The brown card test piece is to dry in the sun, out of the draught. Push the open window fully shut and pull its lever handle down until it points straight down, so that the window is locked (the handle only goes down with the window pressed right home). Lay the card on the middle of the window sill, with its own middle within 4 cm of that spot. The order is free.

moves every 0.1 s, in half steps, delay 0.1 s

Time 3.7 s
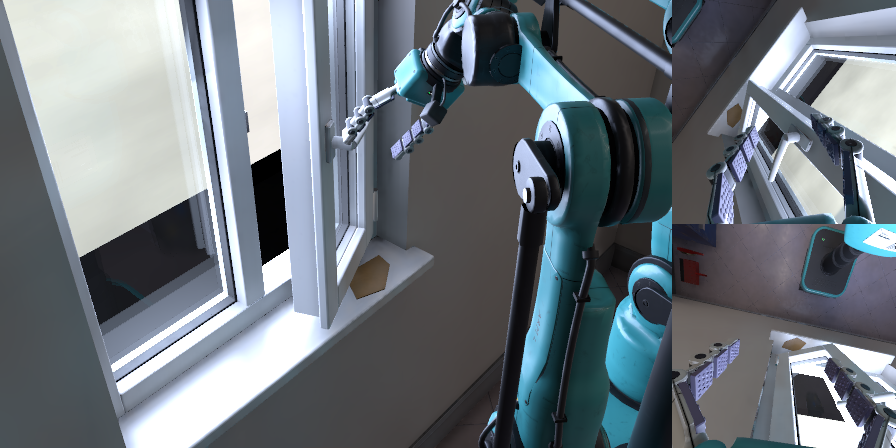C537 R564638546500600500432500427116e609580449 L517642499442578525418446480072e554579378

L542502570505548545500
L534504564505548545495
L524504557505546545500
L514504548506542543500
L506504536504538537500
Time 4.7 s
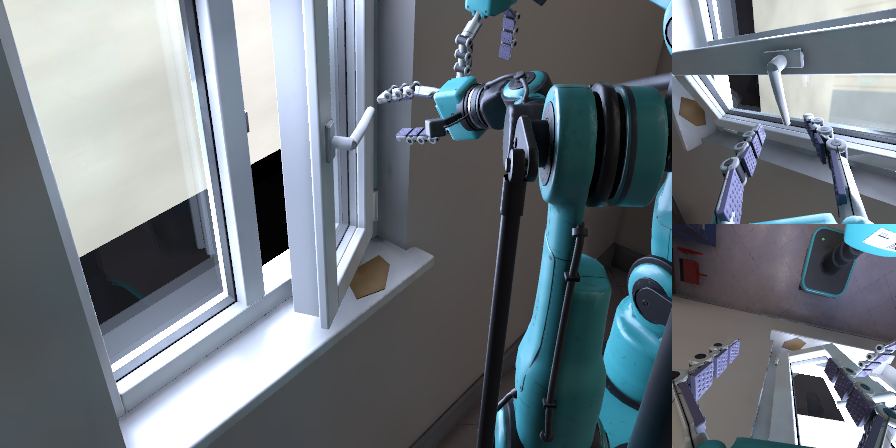C537 R564638546500600500432500427116e609580449 L525645521435539565459410513060e556579383

hold
L501498497
hold
L497498499500500500495
L489502504
L480508514500500500491
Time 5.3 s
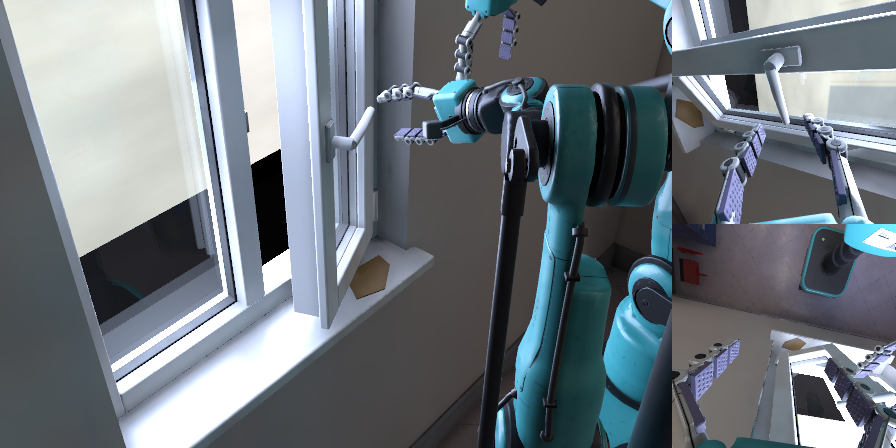C537 R564638546500600500432500427116e609580449 L525645521435538566460409513055e556579384

L467516526
L460522535500500500496
L458522536
L461520532
L471514524
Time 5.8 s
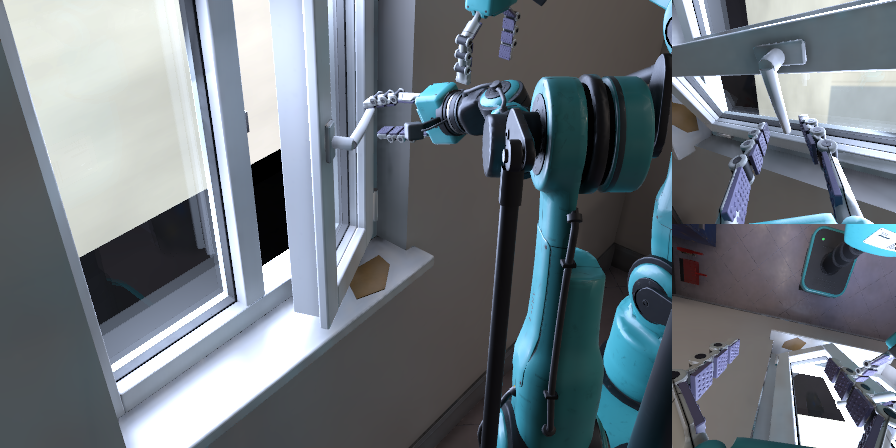C537 R564638546500600500432500427116e609580449 L517650528435538566460409513046e555581393

L479510517
hold
hold
hold
L499496496500502500460
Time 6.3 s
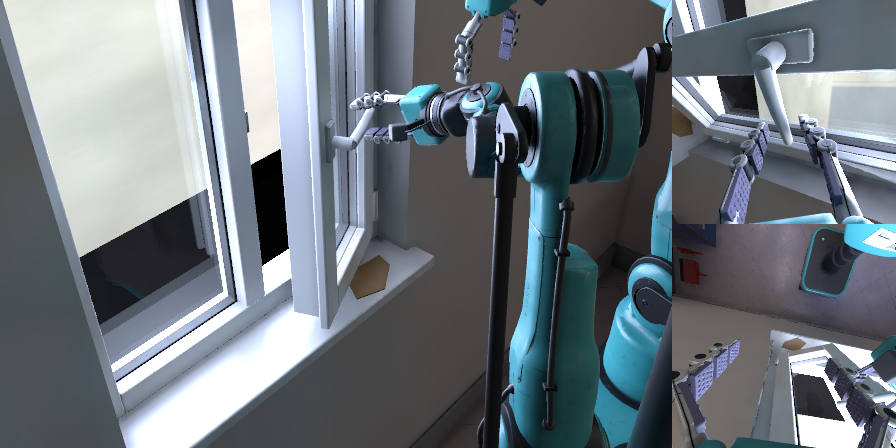C537 R564638546500600500432500427116e609580449 L514652532435538566460409513046e555582396

L499496496500502500460
L499496496500500500460
L500496496500500500465
hold
hold
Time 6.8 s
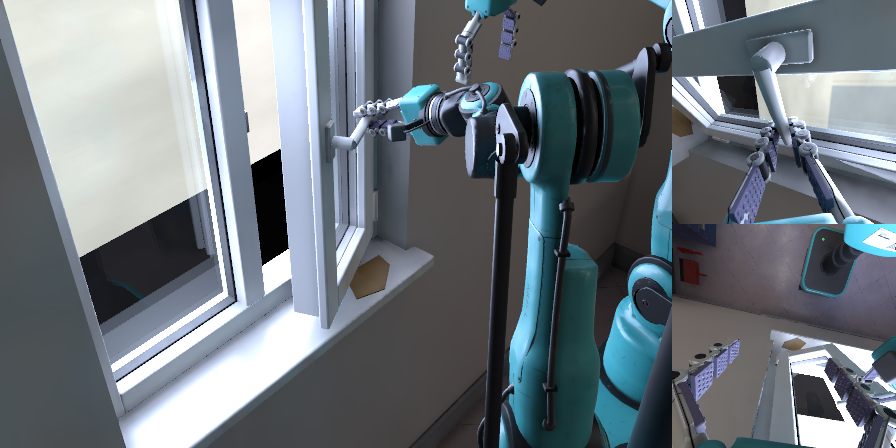C537 R564638546500600500432500427116e609580449 L513652532435538566460409513016e554582395

L499496496
L490496497500506500500
L477496501500514500500
L459498505500524500500
L445498508500532500500
L435498515500536500500
L434498519498536501500
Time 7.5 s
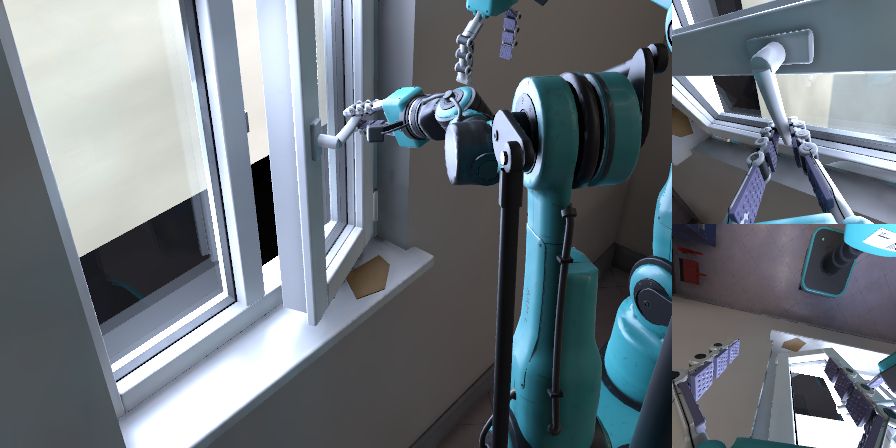C537 R564637545500600500432500427116e609580449 L506652533447538575462410519016e551581392

L441498519499530503500
L452498519499524503500
L463498516499518503500
L473496513499514503500
L480496510499510503500
